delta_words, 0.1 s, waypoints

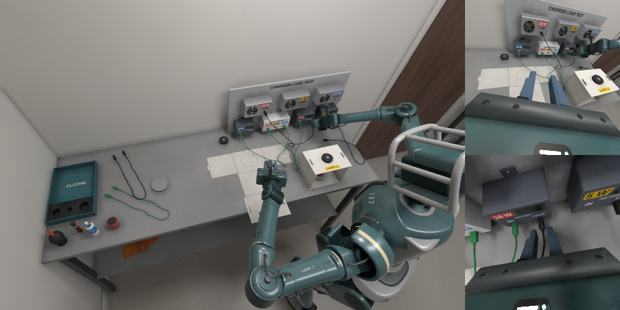R 501 1067 1073, -17 77 62, 96 -1 28, 20. L 186 866 631, 10 38 92, 99 -1 -11, 27. Base. Camera 1139, 3 79 62, 100 -3 0

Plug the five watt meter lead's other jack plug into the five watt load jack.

R right 1 up 4 near 1 tipaway 0 L tipaway 0 B500500500
